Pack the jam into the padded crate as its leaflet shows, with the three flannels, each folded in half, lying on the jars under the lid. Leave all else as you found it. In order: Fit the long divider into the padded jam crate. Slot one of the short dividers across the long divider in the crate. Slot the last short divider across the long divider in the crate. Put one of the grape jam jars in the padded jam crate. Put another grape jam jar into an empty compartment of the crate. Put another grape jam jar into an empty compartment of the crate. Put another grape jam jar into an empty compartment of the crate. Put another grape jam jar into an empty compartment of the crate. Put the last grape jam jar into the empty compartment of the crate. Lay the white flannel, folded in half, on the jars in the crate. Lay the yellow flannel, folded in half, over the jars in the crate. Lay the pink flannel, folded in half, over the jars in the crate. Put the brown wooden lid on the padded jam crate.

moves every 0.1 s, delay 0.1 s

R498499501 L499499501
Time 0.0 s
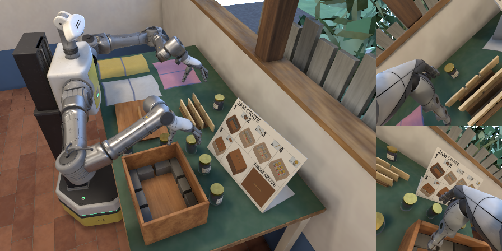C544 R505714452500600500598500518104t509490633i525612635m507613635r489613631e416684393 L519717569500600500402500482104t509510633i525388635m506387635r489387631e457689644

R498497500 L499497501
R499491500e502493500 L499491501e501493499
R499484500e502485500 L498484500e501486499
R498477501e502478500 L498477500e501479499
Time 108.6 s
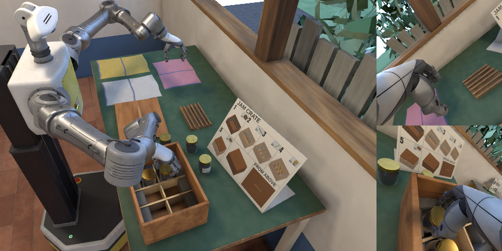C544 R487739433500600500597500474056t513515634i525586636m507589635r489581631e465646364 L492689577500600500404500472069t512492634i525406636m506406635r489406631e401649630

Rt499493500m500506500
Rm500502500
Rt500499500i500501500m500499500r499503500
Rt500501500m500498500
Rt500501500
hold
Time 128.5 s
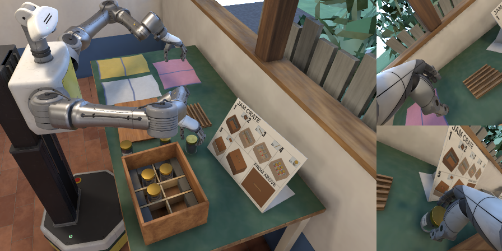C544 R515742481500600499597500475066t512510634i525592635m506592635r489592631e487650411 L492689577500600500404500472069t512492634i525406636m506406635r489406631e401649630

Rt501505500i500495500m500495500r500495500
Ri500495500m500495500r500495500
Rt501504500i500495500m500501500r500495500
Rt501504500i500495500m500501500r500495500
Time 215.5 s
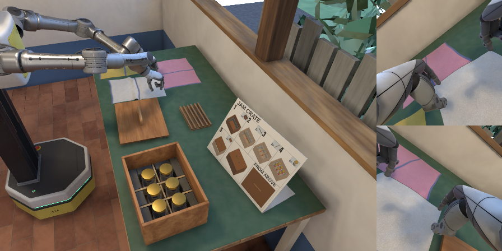C544 R463750595499600503596500528023t514524634i517578635m507547580r489543571e405659516 L450750638501600497404500472024t514477634i516422635m507453580r489456572e344690671

hold
hold
hold
hold
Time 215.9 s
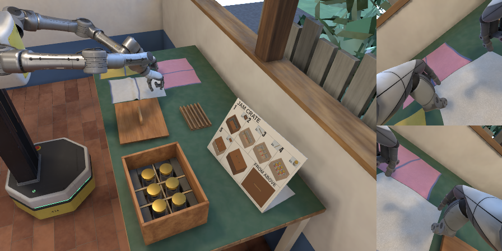C544 R463750595499600503596500528023t514523634i516578635m507547580r489543571e405659516 L450750638501600497404500472024t514478634i517422635m507453580r489456572e344690671

R499500499 L499500499
R498501499 L499501499
R498502500 L499502500
R499503500 L499502500
R499502500 L499502500
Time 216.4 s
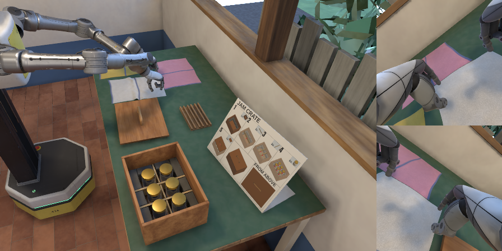C544 R463751595499600503596500528023t514523634i516578635m507547580r489543571e405660516 L451751638501600497404500472024t514478634i517422635m507453580r489456572e344690670

R498502499 L499502500
R498502499 L498502500
R499502499 L498502499
R499501500 L499502499
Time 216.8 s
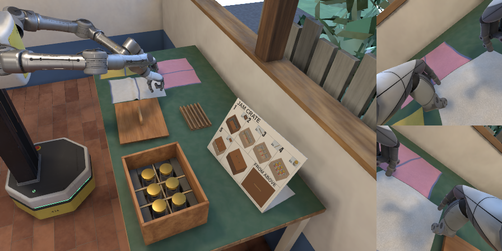C544 R463752595499600503596500528023t514523634i516578635m507547580r489543571e405661516 L450752638501600497404500472024t514478634i517422635m507453580r489456572e344691670

R499501500 L499503500
R499502499 L499503500
R499502499 L499502500
hold
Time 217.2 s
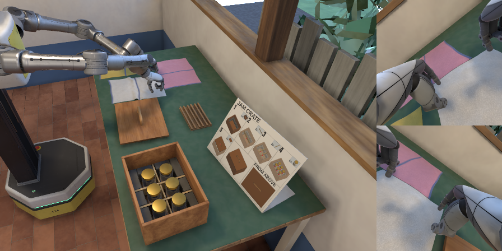C544 R463753595499600503596500528023t514523634i517578635m507547580r489543571e405662517 L450754638501600497404500472024t514478634i517422635m507453580r489456572e344692670

hold
R497499499 L498499499
R492498497 L492498498
R486497496 L486498497
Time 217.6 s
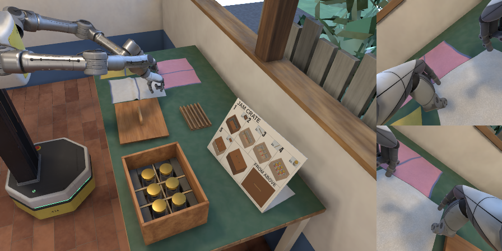C544 R463754595499600503596500528023t514523634i516578635m507547580r489543571e405662517 L450754638501600497404500472024t514478634i517422635m507453580r489456572e344692669

R478497494 L478497496
R473497493500501500500 L474497494500501500500
R471496492 L472497495
R470497492 L472497494500501500500
